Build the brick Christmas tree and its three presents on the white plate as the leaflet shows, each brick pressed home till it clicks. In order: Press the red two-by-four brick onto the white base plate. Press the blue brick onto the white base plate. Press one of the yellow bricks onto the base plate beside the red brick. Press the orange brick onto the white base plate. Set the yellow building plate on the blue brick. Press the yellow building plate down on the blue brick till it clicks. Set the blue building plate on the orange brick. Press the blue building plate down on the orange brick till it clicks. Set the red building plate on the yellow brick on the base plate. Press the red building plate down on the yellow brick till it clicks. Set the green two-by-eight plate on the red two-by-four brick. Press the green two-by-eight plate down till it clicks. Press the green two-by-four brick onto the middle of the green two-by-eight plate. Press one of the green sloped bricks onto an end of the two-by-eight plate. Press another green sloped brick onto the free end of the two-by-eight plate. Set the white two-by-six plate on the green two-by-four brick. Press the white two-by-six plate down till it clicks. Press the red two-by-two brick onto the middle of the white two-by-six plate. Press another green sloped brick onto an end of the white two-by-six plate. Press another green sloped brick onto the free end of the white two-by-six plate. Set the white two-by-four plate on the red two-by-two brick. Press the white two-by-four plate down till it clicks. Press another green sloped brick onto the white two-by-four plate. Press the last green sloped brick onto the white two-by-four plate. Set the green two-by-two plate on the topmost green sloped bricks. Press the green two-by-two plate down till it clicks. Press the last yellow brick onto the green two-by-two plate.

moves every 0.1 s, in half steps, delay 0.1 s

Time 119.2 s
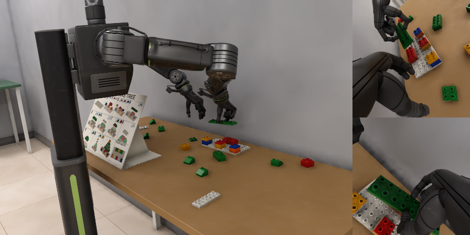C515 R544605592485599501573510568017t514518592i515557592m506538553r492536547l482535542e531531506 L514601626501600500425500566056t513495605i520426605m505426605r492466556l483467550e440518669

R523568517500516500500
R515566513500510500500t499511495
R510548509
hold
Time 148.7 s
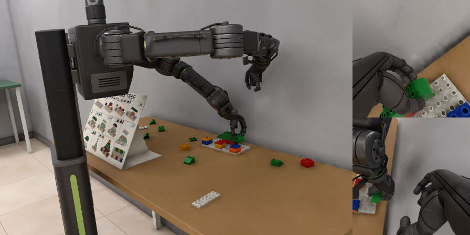C515 R569566569500600500480500598028t513511590i513567591m505537562r492534555l482533550e533513488 L557613588502600499424501435040t512488604i520435605m506435605r491465548l481465544e487535618

L455472556500498502500i500492500r500501503l501502504e480472571
L435482581500496502500i500496500r500501505l501502504e469472588
L425490592500494502500r500501504l500500503e459474596
L418492600500492500500r500500504l500500502e451476597
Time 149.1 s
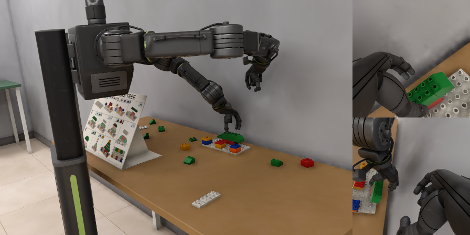C515 R569566569500600500480500598028t513511590i513567591m505537562r492534555l482533550e533513488 L549610598502600499425501434056t512495604i520427605m505427605r492467553l482467548e483530631

L414494601500490500500r500500502e443480595
L414494603500490502500r500500501e437478593
L412494603500488502500l500500501e433480586
L412496605500486502500e427482582
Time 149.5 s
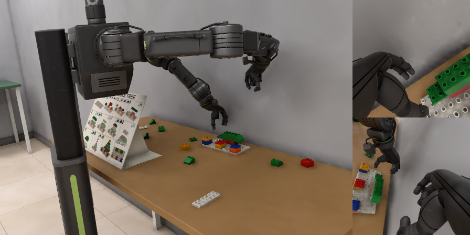C515 R569566569500600500480500598028t513511590i513567591m505537562r492534555l482533550e533513488 L537609613502600499429501430056t512496604i520427605m505427605r492467555l482467549e474527646

L410496607500484502500e422484578
L408496609500482502500e416486573
L406496609500480502500e412482569
L406494611500476502500e408484563
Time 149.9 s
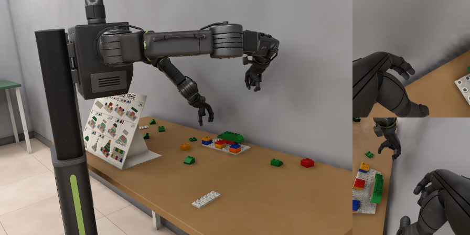C515 R569566569500600500480500598028t513511590i513567591m505537562r492534555l482533550e533513488 L523608630502600499435501424056t512496604i520427605m505427605r492466555l482467550e461524658

L404494613500474502500e403482559
L401494617500468502500e399484552
L397494620502464502500e399484544
L395494624502458502500e396486538
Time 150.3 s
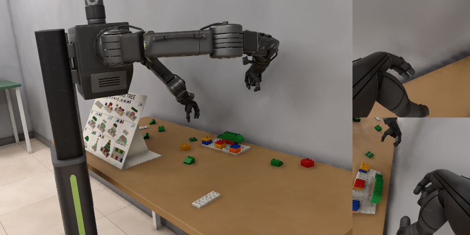C515 R569566569500600500480500598028t513511590i513567591m505537562r492534555l482533550e533513488 L508608648502600499448500415056t512496604i520427605m505427605r492466555l482467550e445521667

L391494628500452502500e394484532
L389496630500446502500
L386496632500442502500
L386498634500438502500
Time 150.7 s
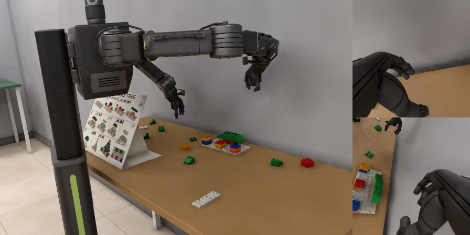C515 R569566569500600500480500598028t513511590i513567591m505537562r492534555l482533550e533513488 L491607669501600499473500404056t512496604i520427605m505427605r492466555l482467550e428519672

L384498634500436502500
L384500634500436502500e430494502
L387502632502438502500e440490501
L391508626502442502500
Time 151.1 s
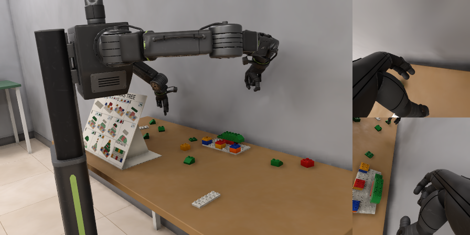C515 R569566569500600500480500598028t513511590i513567591m505537562r492534555l482533550e533513488 L474607690500600499506499400056t512496604i520427605m505427605r492466555l482467550e414518672

L399516617502450502500
L417528594502466502500
L436536569
L462528542
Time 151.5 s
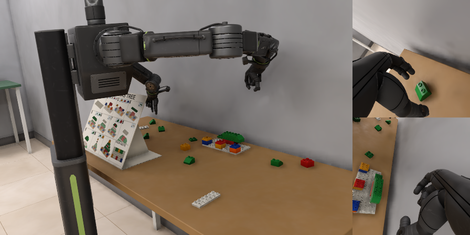C515 R569566569500600500480500598028t513511590i513567591m505537562r492534555l482533550e533513488 L460611706500600499528499404056t512496604i520427605m505427605r492466555l482467550e409519672

hold
hold
hold
hold
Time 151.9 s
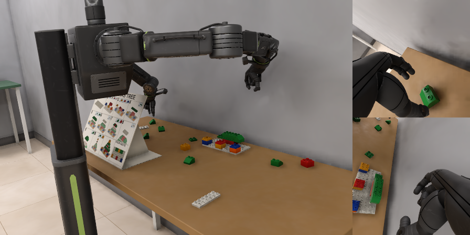C515 R569566569500600500480500598028t513511590i513567591m505537562r492534555l482533550e533513488 L458613709499600500529500404056t512496604i520427605m505427605r492466555l482467550e409519672

hold
hold
L500498496
L500498494
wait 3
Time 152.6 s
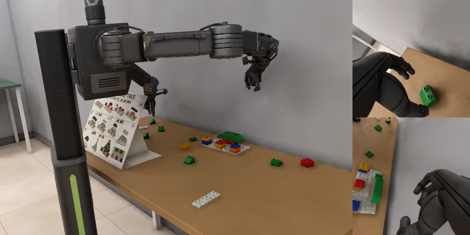C515 R569566569500600500480500598028t513511590i513567591m505537562r492534555l482533550e533513488 L458613708499600500529500404056t512496604i520427605m505427605r492466555l482467550e409519672

hold
L498520498500502498500t500494500i500506500m500505500
L498540498
L498552500i500506500m500505500
L498550500500502498500t500495500i500505500m500505500
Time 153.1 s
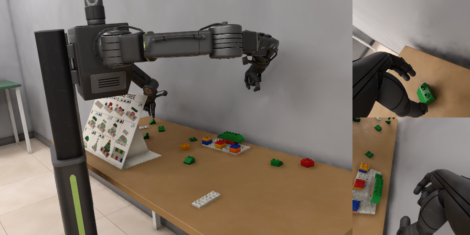C515 R569566569500600500480500598028t513511590i513567591m505537562r492534555l482533550e533513488 L458618709500600500528500404046t512490604i520432605m505431605r492466555l482467550e412521672

L500542498t500496500i500505500m500505500
L498532498t500496500i500505500m500505500
L498520498t500496500i500504500m500505500
L498508498t500496500i500504500m500504500
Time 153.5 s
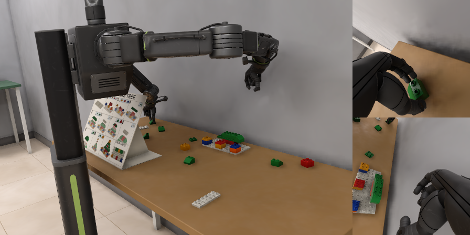C515 R569566569500600500480500598028t513511590i513567591m505537562r492534555l482533550e533513488 L458624709500600499527499404036t512486604i520438605m505437605r492466555l482467550e415524672

Lt500496500i500504500m500504500
Lt500496500i500504500m500504500
Lt500496500i500504500m500504500
Lt500501500i500499500m500502500
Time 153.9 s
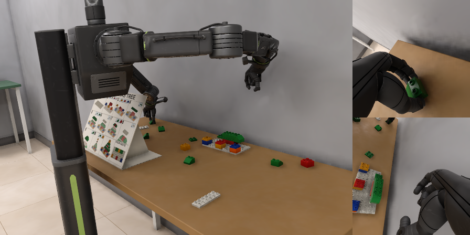C515 R569566569500600500480500598028t513511590i513567591m505537562r492534555l482533550e533513488 L458625709501600500527499404029t512483605i520442605m505441605r492466555l482467550e416524672

Lt501491498i499503499m500503499r500500499l501500499
Lt502481495i498508498m500507497r500500498l501500498
Lt503474492i498512497m500511496r500500497
Lt502476493l500500498
R496502496 Lt502476493i499513497m499512496r500500498l500500498
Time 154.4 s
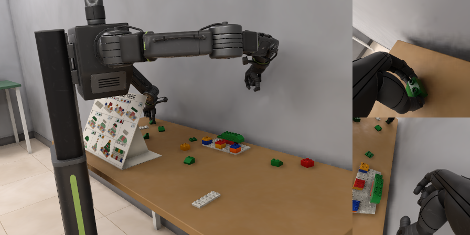C515 R569566569500600500480500598028t513511590i513567591m505537562r492534555l482533550e533513488 L458625709501600500527499404026t513481604i519442605m506442605r492467553l482467548e416524672

R485516489 L498490498r500500498
R469534478 L498478498r500500498l501500498
R450558465 L498462498r500500498
R434576454500498500500 L500444496
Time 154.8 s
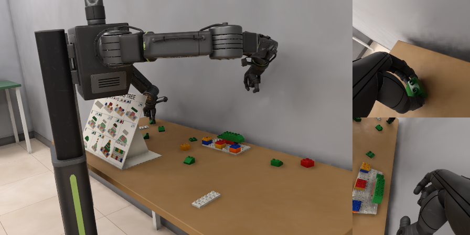C515 R567569568500600500480500598028t513511590i513567591m505537562r492534555l482533550e532515484 L458623709501600499527499404026t512481604i520442605m505442605r492467551l482467546e414523672

R429588450 L511424485500506500500r500500498l500500498
R429588452 L526408469500512500500
R440580461e486524461 L547400449500522500500
R456566469e488520471 L564400431500530500500
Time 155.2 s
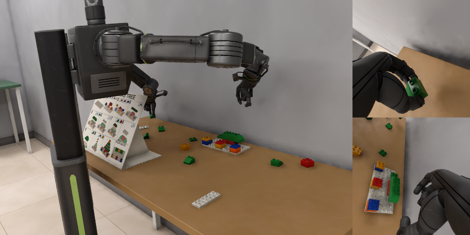C515 R556582561500600500480500598028t513511590i513567591m505537562r492534555l482533550e530520475 L460612706501600500524499403026t512481604i520442605m505442605r492467549l482467544e407519672

R473542480 L579404414500544500500r500499499l500499499
L586410403500556500500
L588418399500566500500
L584426398500574500500
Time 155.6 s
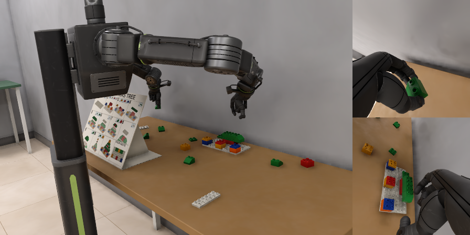C515 R552589558500600500479500598028t513511590i513567591m505537562r492534555l482533550e529521473 L472597694500600500501500400026t512481604i520442605m505442605r492466548l482466543e405516672

L580436402500578500500t501476492r500499499l500499500
L578442402500578500500
L576448400500580500500
L576452394500580500500
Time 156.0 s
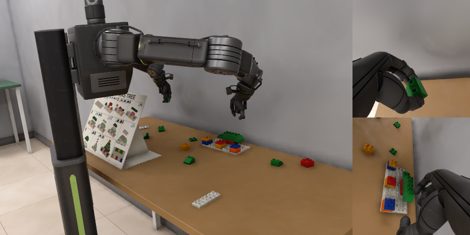C515 R552589558500600500479500598028t513511590i513567591m505537562r492534555l482533550e529521473 L484588679500600500462500408026t511481604i520442605m505442605r492465547l482465543e406515672

L579458382498578500500t503476492r499499500
L577466372498574500500
L561490367498566500500e566492506
L541516372498556498500
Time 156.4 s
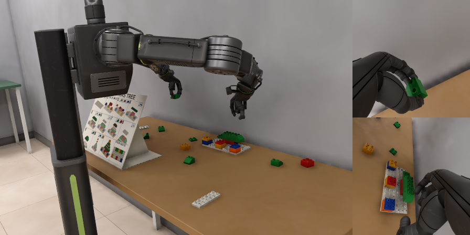C515 R552589558500600500479500598028t513511590i513567591m505537562r492534555l482533550e529521473 L496581661499600500428499430026t512481604i520442605m505442605r491464547l482465543e414514673

L513540403498538498500
L491552437498522500500
L484542469
hold
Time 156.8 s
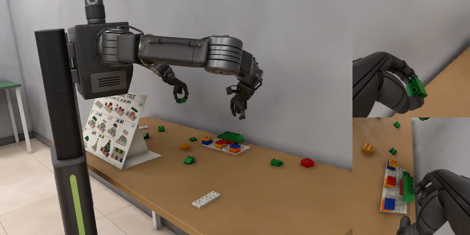C515 R552589558500600500479500598028t513511590i513567591m505537562r492534555l482533550e529521473 L499587647499600500416499446026t512481604i520442605m505442605r491464547l482465543e419515673

L492510494
hold
hold
hold
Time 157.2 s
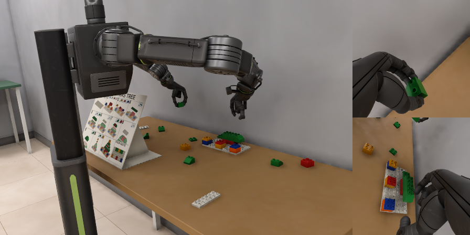C515 R552589558500600500479500598028t513511590i513567591m505537562r492534555l482533550e529521473 L498589646499600499415499447026t512481604i520442605m505442605r491464547l482465543e419516672

hold
hold
R500500498
R500500496 L498498500
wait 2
R498498498
hold
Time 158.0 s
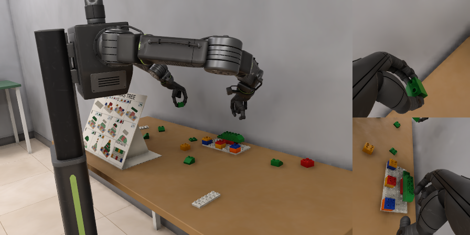C515 R552589557500600500479500598028t513511590i513567591m505537562r492534555l482533550e529521473 L498589646499600499415499447026t512481604i520442605m505442605r491464547l482465543e419516672

hold
R498494498 L498496500
R498482498e502484502 L498484500e502482500
R498464498e502470502 L498464500e502468500
R498448500e500458500 L498448498e500456500
R498442500e500450502 L498440498e500448500
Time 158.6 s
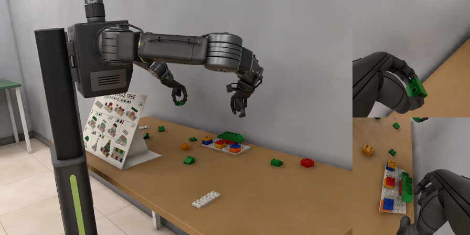C515 R552585557500600500479500598028t513511590i513567591m505537562r492534555l482533550e529518472 L498585646499600499415499447026t512481604i520442605m505442605r491464547l482465543e418512673

R498438498e500444502 L498438498e502442500
R498436498e502440504 L498438498e502438500
R498436498e502438502 L500436500e502438500
R498444500e502446504 L500444498e502446500
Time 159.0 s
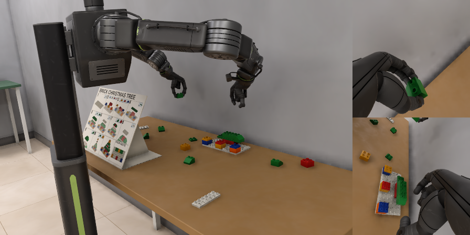C515 R552575557500600500479500598028t513511590i513567591m505537562r492534555l482533550e529509472 L498575646499600499415499447026t512481604i520442605m505442605r491464547l482465543e418503673

R498452500e502450504 L498452498e504448498
R498466500e502462506 L498466498e506458498
Le506472500
R498492498
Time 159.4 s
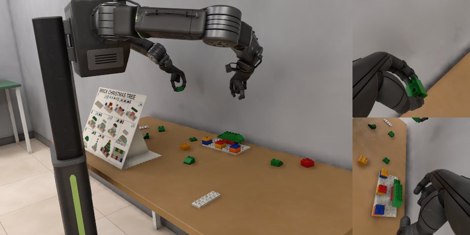C515 R552569558500600500479500598028t513511590i513567591m505537562r492534555l482533550e529502473 L498569646499600499415499447026t512481604i520442605m505442605r491464547l482465543e419496672

hold
hold
hold
B499499496
B497496487
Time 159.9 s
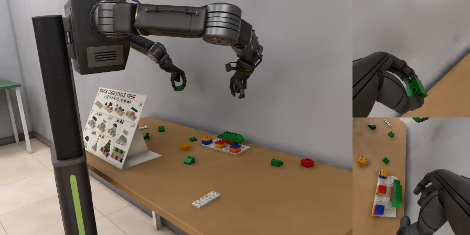C515 R552569557500600500479500598028t513511590i513567591m505537562r492534555l482533550e528501472 L498569646499600499415499447026t512481604i520442605m505442605r491464547l482465543e419496672

L498498498 B496494481
B497495486
hold
hold
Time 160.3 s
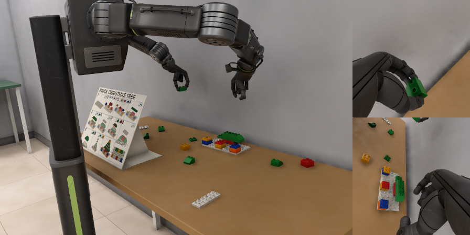C515 R552569549500600500483500599028t513511590i513567591m505537562r492534555l482533550e525501466 L502569640499600500413499451026t512481604i520442605m505442605r491464547l482465543e424496670

hold
hold
hold
hold
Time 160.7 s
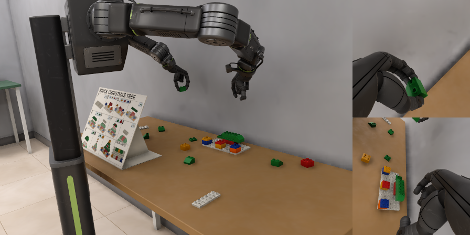C515 R552569550500600500483500599028t513511590i513567591m505537562r492534555l482533550e525501466 L502569641499600499413499451026t512481604i520442605m505442605r491464547l482465543e424496670

hold
hold
hold
R482508476500494500500 L518514482500498500500
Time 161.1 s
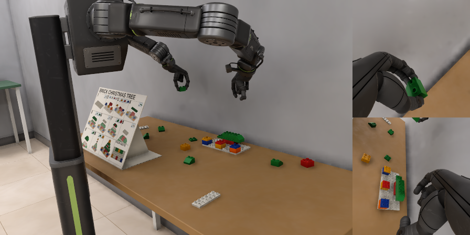C515 R552569550500600500483500599028t513511590i513567591m505537562r492534555l482533550e525501466 L502569641499600499413499451026t512481604i520442605m505442605r491464547l482465543e424496670

R467516447500488500500 L541532463
R445526411500472500500 L569554437500494500500
R432530383500458500500 L591570417500490500500
R420528363500448500500 L603582404502486498500e665560437
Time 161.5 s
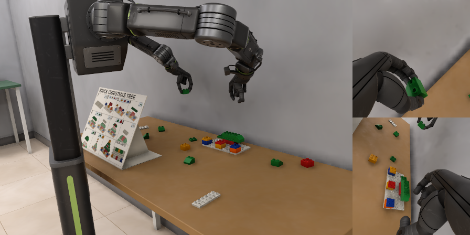C515 R547572542500600500475500597028t513511590i513567591m505537562r492534555l482533550e521503458 L508574636499600499414499449026t512481604i520442605m505442605r491464547l482465543e438500668

R414524353500442502500 L610588398502484498500e665568417
R412520349500442502500 L610594396502484496500e654572400
R412518347500446502500 L610598398500484496500
R414522347500456502500 L604600404500484496500
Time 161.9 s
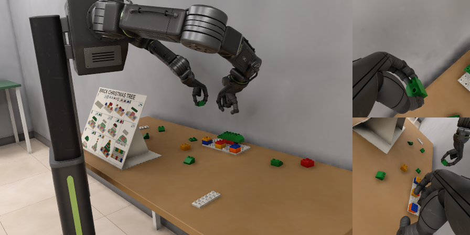C515 R535576520501600500448500586028t513511590i513567591m505537562r492534555l482533550e510503443 L526589621499600500418499442026t512481604i520442605m505442605r491464547l482465543e463510654

R416530347498464502500 L593602411500486498500
R420546351498474502500 L573594431500490498500
R424566359498482502500 L551582451e545558409
R434592377 L528554472
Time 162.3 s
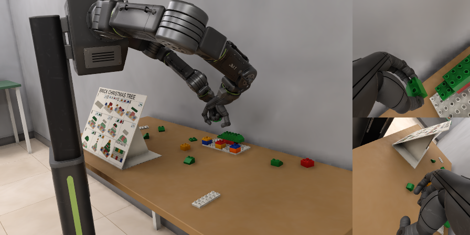C515 R522581496501600501433500574028t513511590i513567591m505537562r492534555l482533550e497501431 L540604608499600500423499436026t512481604i520442605m505442605r491464547l482465543e475522637

R444618399 L512530490
R459638425e512536514 L504512498500498498500
R471646450e533550533 Lt503477493i499513496m500513495
R483638468
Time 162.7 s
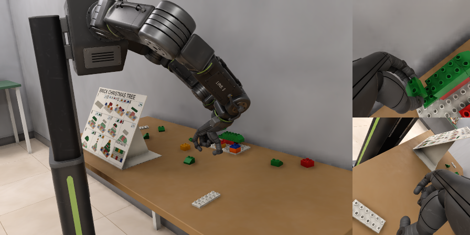C515 R514599481499600501431499573028t513511590i513567591m505537562r492534555l482533550e496505431 L543609605500600500423500436026t512481604i520442605m505442605r491464547l482465543e476525633

R488618482
R492580490
hold
R496516500
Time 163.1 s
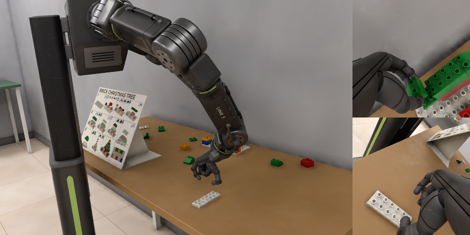C515 R513617477499600500431499572028t513511590i513567591m505537562r492534555l482533550e500513436 L543610605500600500424500435026t512481604i521443605m506442605r491464547l482465543e476525633

hold
hold
hold
R498498502
hold
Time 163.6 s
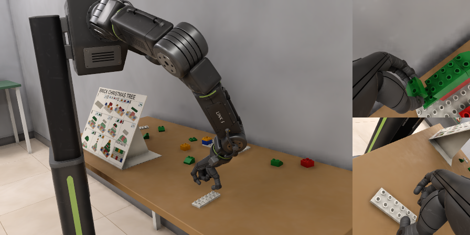C515 R513618477500600500431500572028t513511590i513567591m505537562r492534555l482533550e500513437 L543610605500600500424500435026t512481604i521443605m506442605r491464547l482465543e476525633

L496498502
R498496504
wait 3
L496506500500498498500
L494512496502496496500t504476493
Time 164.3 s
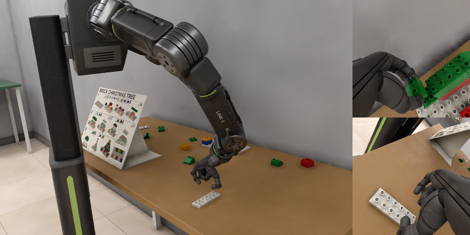C515 R513618478500600500431500572028t513511590i513567591m505537562r492534555l482533550e501513437 L543610605500600500424500435026t512481604i521443605m506442605r491464547l482465543e476525633

L494520494
L494524494
L498524496500498500500
L500520500
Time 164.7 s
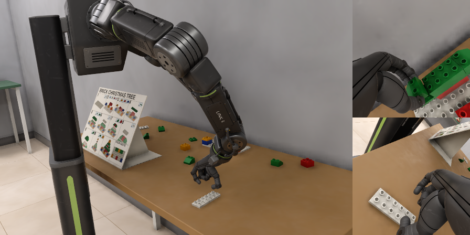C515 R513618478500600500431500572028t513511590i513567591m505537562r492534555l482533550e501513437 L542613605501600501425502434026t513481604i521443605m505443605r491464547l482465543e476527631

L500514502
L500510502
L502508502
L502506504
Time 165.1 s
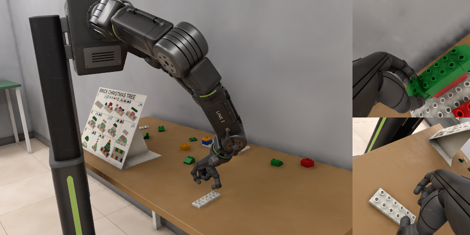C515 R513618478500600500431500572028t513511590i513567591m505537562r492534555l482533550e501513437 L543615605501600501425501434026t513482604i521443605m505443605r491464547l482465543e476529629

L500506504
L498504504
L496504504
hold
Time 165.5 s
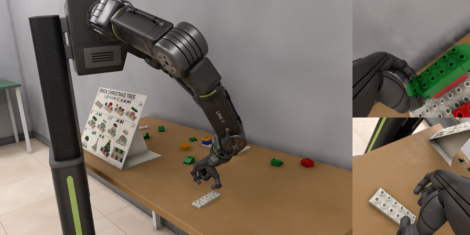C515 R513618478500600500431500572028t513511590i513567591m505537562r492534555l482533550e501513437 L543616605501600500425501434026t513482604i521443605m506443605r491464547l482465543e476529629

hold
L496506504t503469488i497515495m499514493
L496510504t503467488m499515493
L496514504t503467487
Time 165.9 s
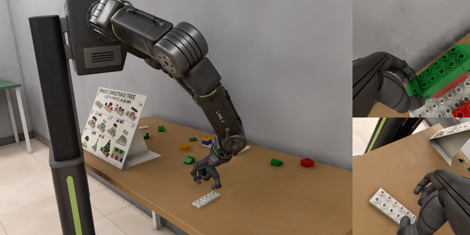C515 R513618478500600500431500572028t513511590i513567591m505537562r492534555l482533550e501513437 L543616605501600500425501434026t513481604i520443605m505443604r491464547l482465543e476529629

L496516504i498516495
L496518504
L496518504
L496516504
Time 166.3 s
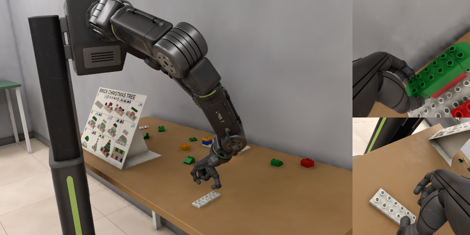C515 R513618478500600500431500572028t513511590i513567591m505537562r492534555l482533550e501513437 L543617605501600500425501434025t512481604i520443605m505443604r491464547l482465543e476530628

hold
hold
hold
R500520502 L496510504t502482496i499508498m500508498
R500538502 L496506504t501500500i500500501m500501500
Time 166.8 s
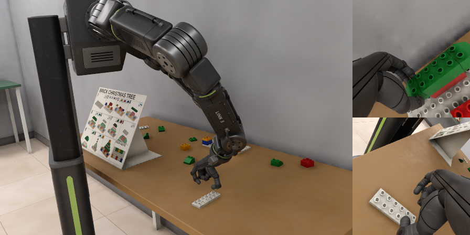C515 R513618478500600500431500572028t513511590i513567591m505537562r492534555l482533550e501513437 L543617605501600500425501434026t512481604i520443605m505443604r491464547l482465543e476530628

R498550502 L496502504t500501500i500499500m500499500
R498550500500502500500 L496496502t500501500i500498500m500498500
R496542500 L496484502t499501500m500498500
R496532500 L496474500t500502500i500497500m500497500
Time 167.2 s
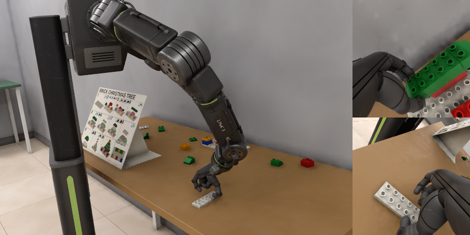C515 R513626478499600500431500573028t513511590i513567591m505537562r492534555l482533550e502519441 L543617605501600500425501434031t513484604i520441605m506441605r491464547l482465543e476530629

R496524500 L496464500t500507499i500492500m500492500r500500501l500501502e506476514
R498518500 L496450500500502500500t500511500i500486500m500487501r500502505
R498512502 L496422500500516500500l501502505
L488392500500532500500r500501503l500501503
